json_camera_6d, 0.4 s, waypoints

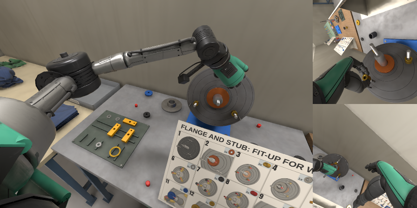R 335 -201 177, 1 76 65, 43 -59 68, 96, tips 15 -12 123, 21 106 124, 4 106 125, -13 107 122, -28 104 102. L 251 -97 494, 37 -17 92, -69 -71 14, 12, tips 15 -33 124, 24 -58 125, 6 -62 125, -10 -43 56, -22 -41 51. Base. Head 26 39. Camera 561, -1 -76 -65
{"right": {"position": [0.335, -0.201, 0.177], "rotation": [-0.902, -0.273, 0.335, 0.432, -0.591, 0.681], "gripper": 0.096, "thumb": [0.015, -0.012, 0.123], "index": [0.021, 0.106, 0.124], "middle": [0.004, 0.106, 0.125], "ring": [-0.013, 0.107, 0.122], "little": [-0.028, 0.104, 0.102]}, "left": {"position": [0.251, -0.097, 0.494], "rotation": [-0.626, 0.683, 0.376, -0.689, -0.710, 0.144], "gripper": 0.012, "thumb": [0.015, -0.033, 0.124], "index": [0.024, -0.058, 0.125], "middle": [0.006, -0.062, 0.125], "ring": [-0.010, -0.043, 0.056], "little": [-0.022, -0.041, 0.051]}, "base": [0.000, 0.000, 0.000], "head": [0.447, 0.684]}

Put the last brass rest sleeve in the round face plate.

{"right": {"position": [0.335, -0.201, 0.177], "rotation": [-0.902, -0.274, 0.335, 0.432, -0.591, 0.681], "gripper": 0.096, "thumb": [0.015, -0.012, 0.123], "index": [0.021, 0.106, 0.124], "middle": [0.004, 0.106, 0.125], "ring": [-0.013, 0.107, 0.122], "little": [-0.028, 0.104, 0.102]}, "left": {"position": [0.270, -0.106, 0.533], "rotation": [-0.625, 0.683, 0.378, -0.689, -0.710, 0.145], "gripper": 0.000, "thumb": [0.016, -0.056, 0.115], "index": [0.022, -0.048, 0.122], "middle": [0.006, -0.049, 0.119], "ring": [-0.011, -0.043, 0.056], "little": [-0.021, -0.041, 0.051]}, "base": [0.000, 0.000, 0.000], "head": [0.446, 0.684]}
